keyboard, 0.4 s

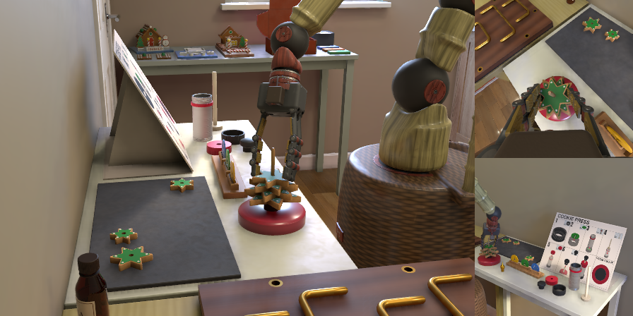R 72 398 1039, -14 87 -47, -90 9 43, 61. Camera 512, 0 34 94, 100 0 0

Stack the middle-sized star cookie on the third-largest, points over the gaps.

> z11
